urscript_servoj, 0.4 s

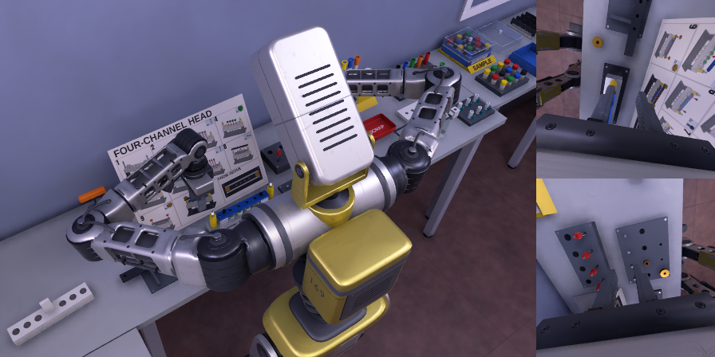R joints 95 64 -105 111 -92 79 -45, 407 -289 172, 0 0 -100, -100 -3 0, 27. L joints 71 41 -74 119 79 -100 -13, 368 132 191, 0 0 -100, 100 3 0, 34. Torso joints 474. Base. Camera -383 428 1216, 54 -37 -76, -53 -84 3
servoj([1.6561, 1.1161, -1.8325, 1.9329, -1.6047, 1.3820, -0.7896]) # right
rq_move(192) # right
servoj([1.2394, 0.7129, -1.2944, 2.0788, 1.3743, -1.7369, -0.2270]) # left
rq_move(176) # left
set_torso([0.474])
set_base([0.000, 0.000, 0.0000])

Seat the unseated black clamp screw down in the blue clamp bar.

servoj([1.2118, 0.9988, -1.2327, 2.0611, 1.4121, -1.6900, -0.5216]) # left
